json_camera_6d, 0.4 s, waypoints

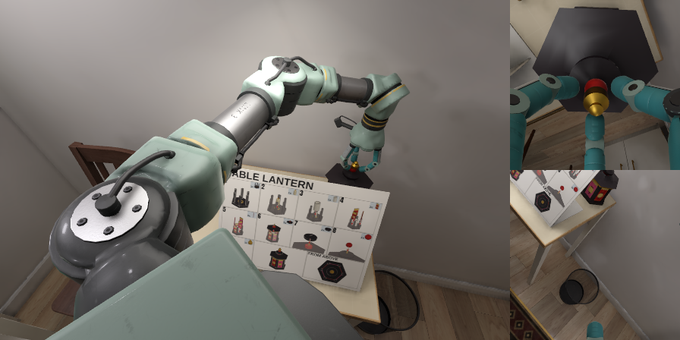R 441 251 168, -21 -25 95, 97 -20 16, 142, tips 0 -82 147, 71 41 147, -71 41 147. L 311 -18 723, 1 68 73, 20 -72 67, 32, tips 0 24 147, 21 -12 147, -20 -12 147. Base. Head 52 47. Camera 712, 0 -68 -73
{"right": {"position": [0.441, 0.251, 0.168], "rotation": [-0.150, -0.947, -0.283, 0.967, -0.201, 0.160], "gripper": 0.142, "thumb": [0.000, -0.082, 0.147], "index": [0.071, 0.041, 0.147], "middle": [-0.071, 0.041, 0.147]}, "left": {"position": [0.311, -0.018, 0.723], "rotation": [-0.980, -0.141, 0.139, 0.198, -0.718, 0.667], "gripper": 0.032, "thumb": [0.000, 0.024, 0.147], "index": [0.021, -0.012, 0.147], "middle": [-0.020, -0.012, 0.147]}, "base": [0.000, 0.000, 0.000], "head": [0.913, 0.821]}

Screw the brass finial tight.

{"right": {"position": [0.441, 0.251, 0.167], "rotation": [-0.151, -0.947, -0.283, 0.967, -0.201, 0.159], "gripper": 0.142, "thumb": [0.000, -0.082, 0.147], "index": [0.071, 0.041, 0.147], "middle": [-0.071, 0.041, 0.147]}, "left": {"position": [0.310, -0.019, 0.723], "rotation": [-0.688, 0.535, -0.490, -0.725, -0.503, 0.470], "gripper": 0.032, "thumb": [0.000, 0.024, 0.147], "index": [0.021, -0.011, 0.147], "middle": [-0.020, -0.012, 0.147]}, "base": [0.000, 0.000, 0.000], "head": [0.913, 0.821]}
